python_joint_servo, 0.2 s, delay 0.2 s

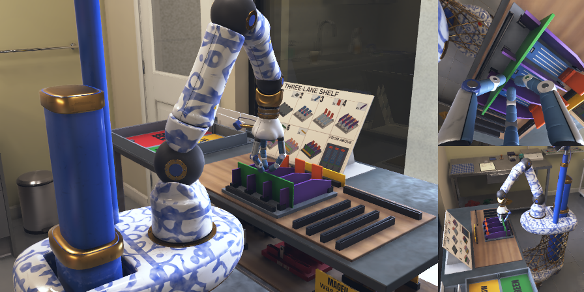R joints 38 19 61 122 -18 49 29, 408 107 111, 0 5 -100, 100 8 0, 17, tips 0 -19 146, 13 8 146, -12 8 146. Torso joints 526. Base. Camera -420 -849 553, 55 79 -29, 82 -58 -2
arm.servo_j([0.662, 0.326, 1.061, 2.125, -0.318, 0.860, 0.504])
arm.gripper.move(0.017)
arm.move_thumb(0.000, -0.019, 0.146)
arm.move_index(0.013, 0.008, 0.146)
arm.move_middle(-0.012, 0.008, 0.146)
torso.move(0.526)
base.move(0.000, 0.000, 0.000)

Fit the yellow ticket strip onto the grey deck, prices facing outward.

arm.servo_j([0.748, 0.297, 1.160, 2.110, -0.371, 0.793, 0.183])
arm.gripper.move(0.021)
arm.move_thumb(0.000, -0.020, 0.147)
arm.move_index(0.015, 0.009, 0.146)
arm.move_middle(-0.015, 0.009, 0.146)
